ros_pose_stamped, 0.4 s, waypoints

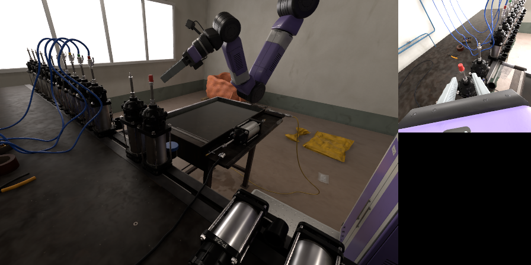R 557 500 402, 57 52 -63, 67 -74 0, 42. Camera 31 948 527, 56 -70 -45, -77 -64 4
pose: {position: {x: 0.5565, y: 0.5004, z: 0.4016}, orientation: {x: -0.841, y: -0.326, z: -0.402, w: 0.156}}
gripper: {position: 0.0425}

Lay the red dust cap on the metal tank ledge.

pose: {position: {x: 0.5676, y: 0.5180, z: 0.4285}, orientation: {x: -0.840, y: -0.321, z: -0.409, w: 0.158}}
